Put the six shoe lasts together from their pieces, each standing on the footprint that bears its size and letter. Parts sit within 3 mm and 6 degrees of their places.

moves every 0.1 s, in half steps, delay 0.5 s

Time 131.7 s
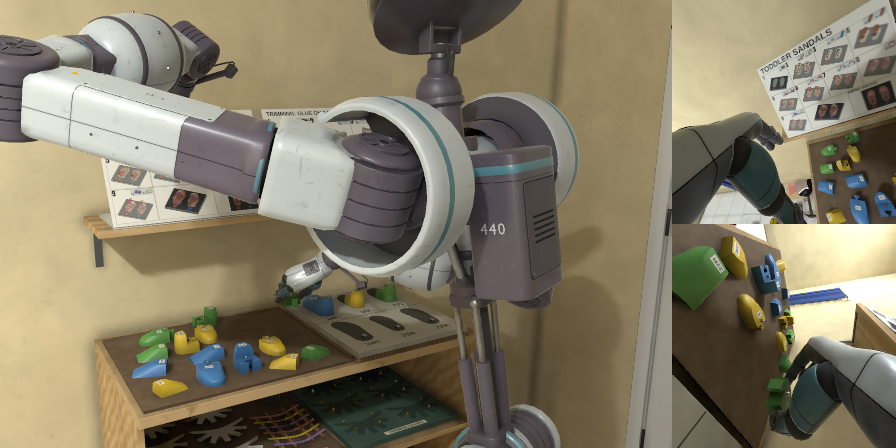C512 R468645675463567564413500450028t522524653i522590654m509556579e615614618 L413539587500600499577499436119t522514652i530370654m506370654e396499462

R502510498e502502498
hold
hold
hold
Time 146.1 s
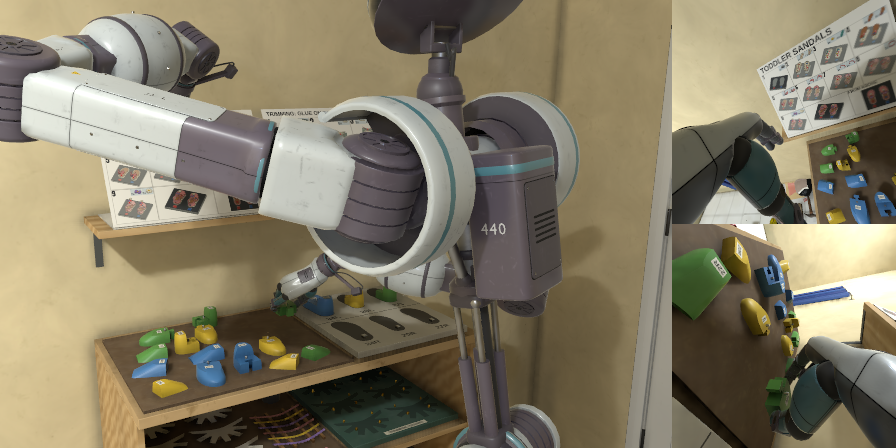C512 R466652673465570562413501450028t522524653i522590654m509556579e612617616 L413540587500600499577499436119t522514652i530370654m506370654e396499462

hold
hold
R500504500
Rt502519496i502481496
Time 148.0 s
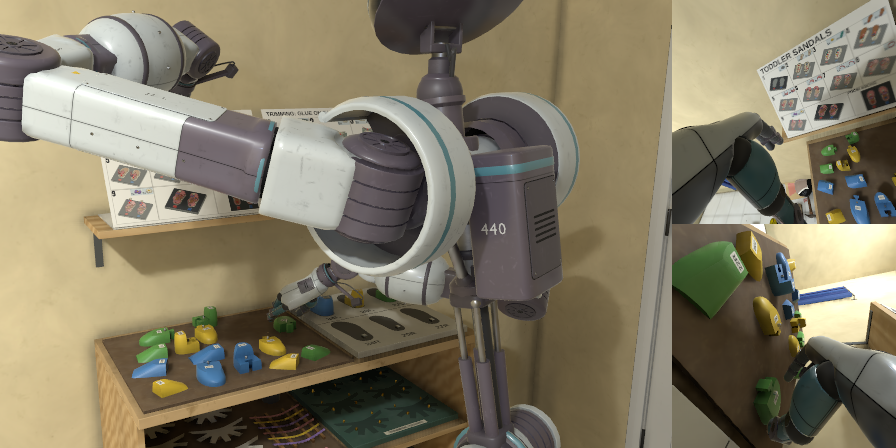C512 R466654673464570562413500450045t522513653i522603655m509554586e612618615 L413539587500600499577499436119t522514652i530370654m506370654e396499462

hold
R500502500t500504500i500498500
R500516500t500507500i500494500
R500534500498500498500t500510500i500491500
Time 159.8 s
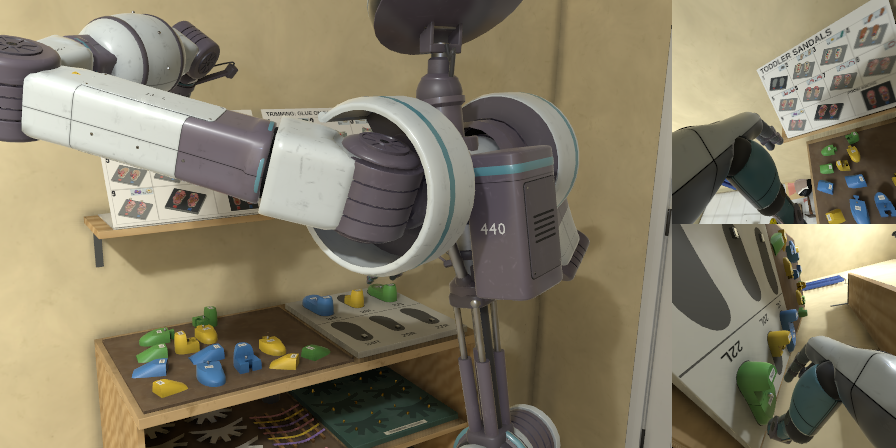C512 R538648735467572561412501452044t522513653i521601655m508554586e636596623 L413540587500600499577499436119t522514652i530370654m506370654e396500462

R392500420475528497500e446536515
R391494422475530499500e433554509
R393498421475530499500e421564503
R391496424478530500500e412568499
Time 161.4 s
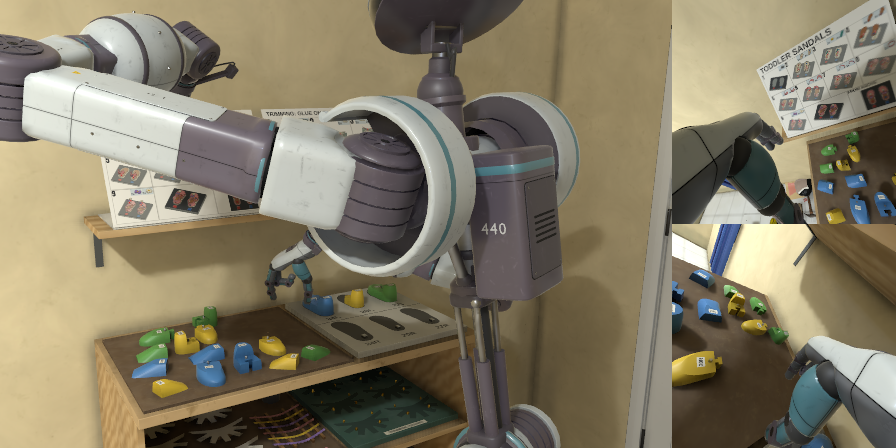C512 R466643672504599514405499531052t522508653i521607655m508554593e593617622 L413539587500600499577499436119t522514652i530370654m506370654e396499462

R399502422482530514500
R399500422485530515500
R399500422487530517500e424518438
R399502422487530517500e444498474
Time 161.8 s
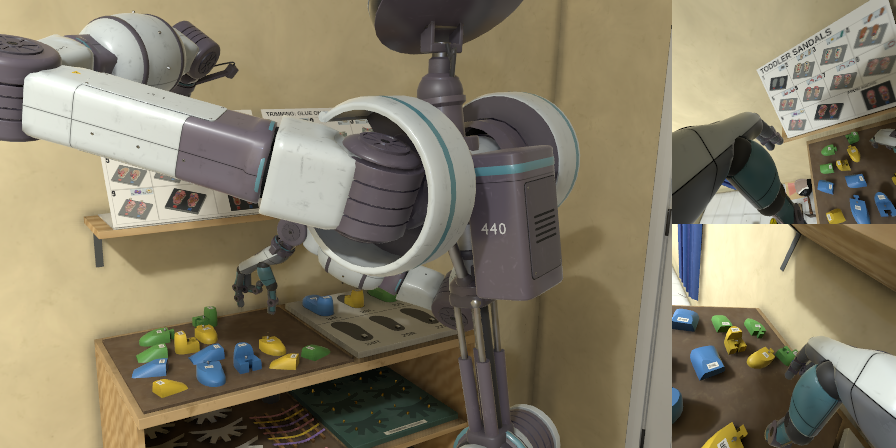C512 R445643655498600498414499551052t522508653i521607655m508554593e573625613 L413539587500600499577499436119t522514652i530370654m506370654e396499462

R401502424487530519500e455486501
R407502431487528519500e460476516
R420504455489526518500e466474523
R433502489491522516500e471470530
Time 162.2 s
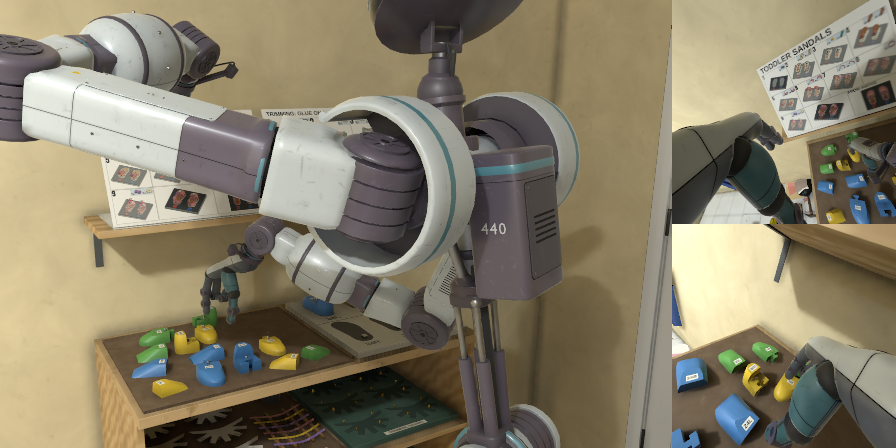C512 R423642639486598487427499569052t522508653i521607655m508554593e553631600 L413539587500600499577499436119t522514652i530370654m506370654e396499462

R451508522493518514500e477478519
R467514541494516511500e487484517
R484524534498510509500e501490514
R496532519e510492518
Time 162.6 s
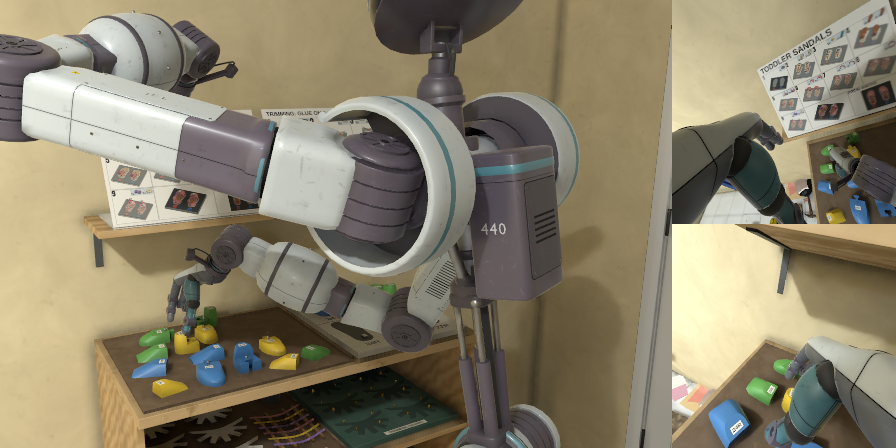C512 R402643623471594482444499583052t522508653i521607655m508554593e542629597 L413540587500600499577499436119t522514652i530370654m506370654e396499462

R499522506e509494513
Re504498507
hold
hold
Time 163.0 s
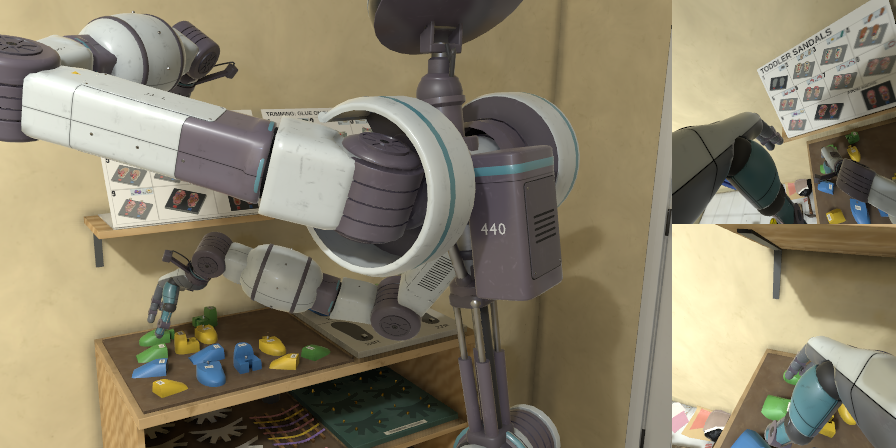C512 R390643624460590482456498590052t522508653i521607655m508554593e536624601 L413539587500600499577499436119t522514652i530370654m506370654e396499462

hold
hold
hold
hold
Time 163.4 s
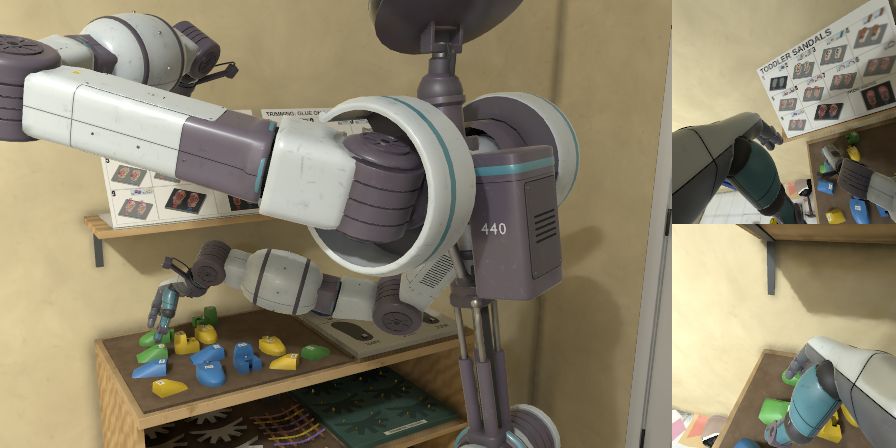C512 R389647627458589483458498591052t522508653i521607655m508554593e537623604 L413539587500600499577499436119t522514652i530370654m506370654e396499462

R500500502
hold
hold
hold
R500516500t500503500i500498500
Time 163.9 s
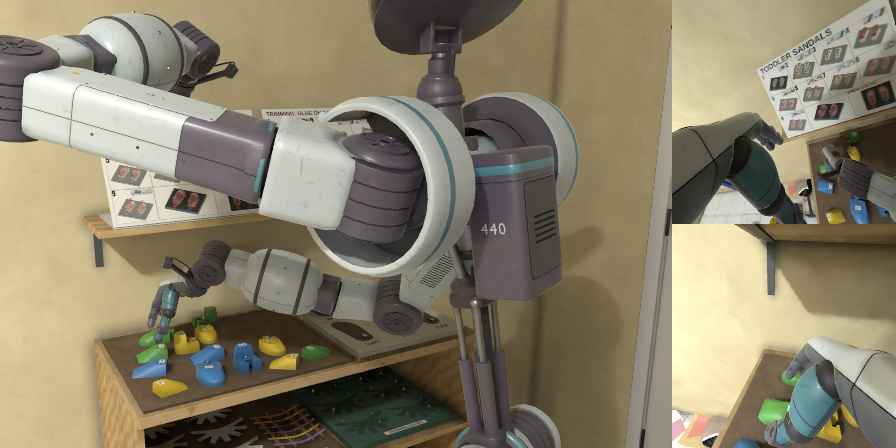C512 R389648627458589483458498590052t522508653i521607655m508554593e538623604 L413539587500600499577499436119t522514652i530370654m506370654e396500462

R498534500502502498500t500507500i500494500
R498554500t499510500i500491500
R496558501t499511500i500489500
R498552500t500510500i501489500
R500536498t500509500i501489500e503504495
R500518498t500509500i501489500
Rt500509500i501489500
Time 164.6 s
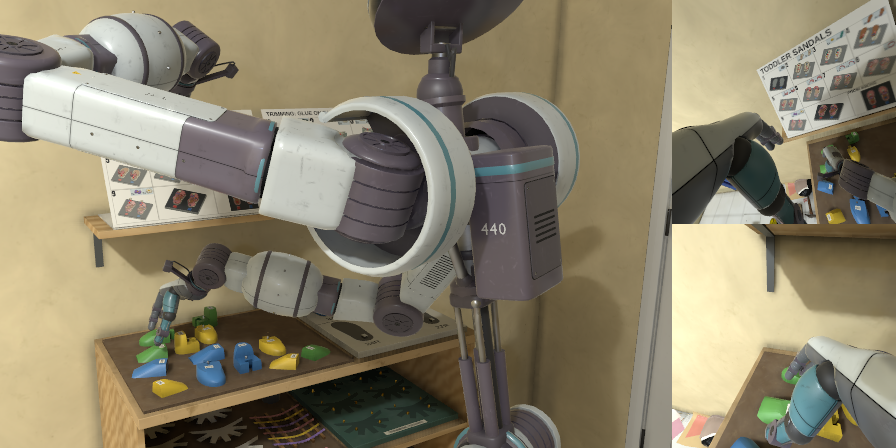C512 R389651627458589483458498591048t522511653i521605655m508554593e538623603 L413539587500600499577499436119t522514652i530370654m506370654e396500462

Rt500509500i500494500
Rt500502499i500496499
Rt501508497i502489497m500500497
Rt502515496i503483495m500499496
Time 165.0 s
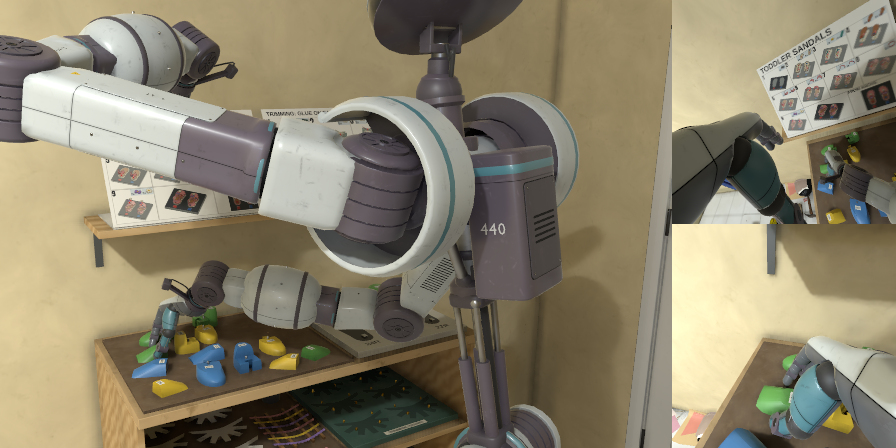C512 R388661627459590483458497591029t521524654i522591655m508554593e538625600 L413540587500600499577499436119t522514652i530370654m506370654e396500462

R500498500t501517496i502483495
R500480500t501518496i502483496m500500496
R500456502m500500496
R505432503m500500496
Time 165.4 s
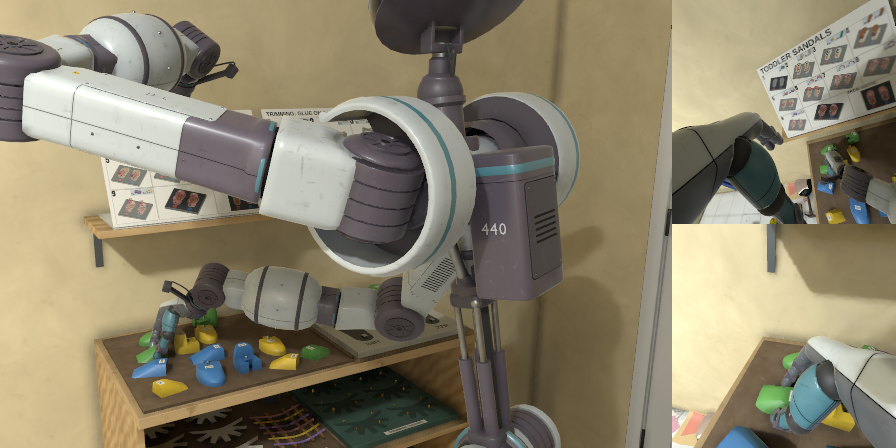C512 R389661627458589484458497591022t521528654i522586655m508554593e538625601 L413539587500600499577499436119t522514652i530370654m506370654e396500462

R515422505500502500500m500500496
R540432517500508500500e523494524
R567450531500516500500m500500496e545502524
R596474544500520498500e571514518
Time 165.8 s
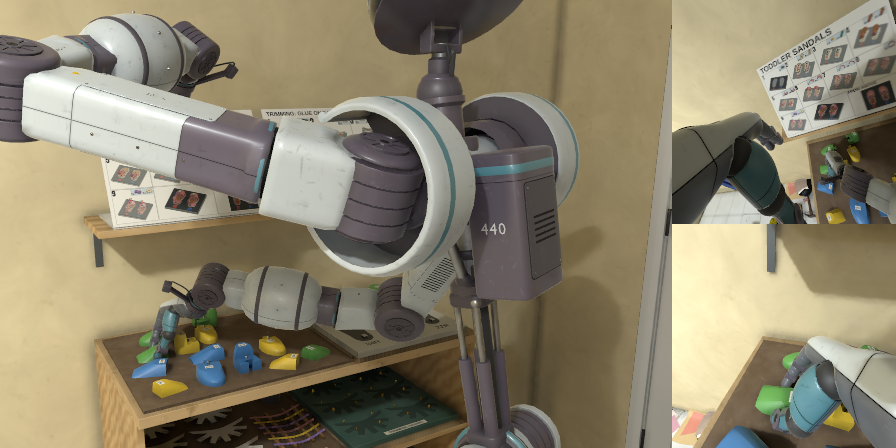C512 R389661627459590483458498591020t521528653i523584654m508554589e538625601 L413540587500600499577499436119t522514652i530370654m506370654e396500462

R612490549500522498500m500501497e584520514
R621498553500524498500e592520512
R621502553500526500500e593516508
R620500551500526500500e591512506
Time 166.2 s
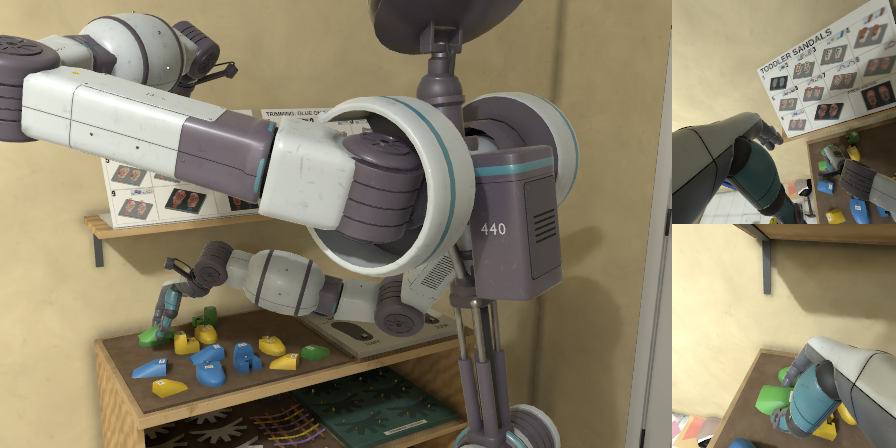C512 R392646628458589485460497592020t521528653i523584655m509554583e540624604 L413539587500600499577499436119t522514652i530370654m506370654e396499462

R620502551500526498500e591508504
R620504551500526498500e588506503
R621502553500526498500e588502501
R621502553500526498500e588498501
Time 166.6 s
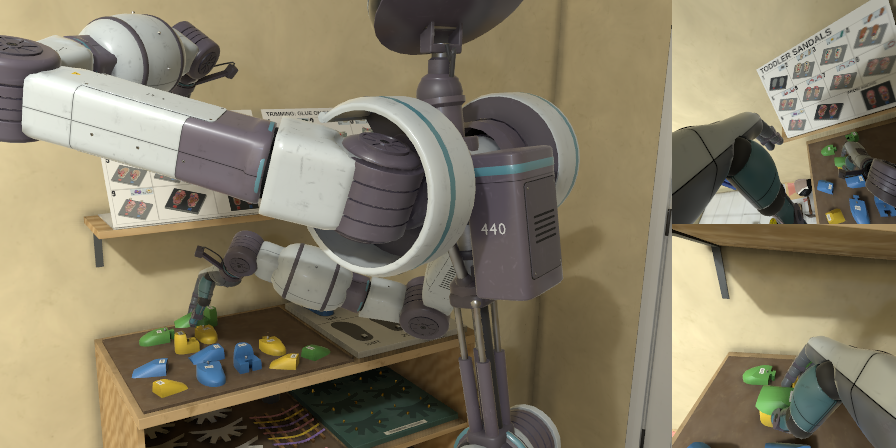C512 R414643638456589492475497597021t521528653i523584655m509555579e556627607 L413540587500600499577499436119t522514652i530370654m506370654e396500462

R621500553500526498500e586496499
R621502553500526498500e585494497
R621502553500526498500e585492495
R619502554500526500500e583488496
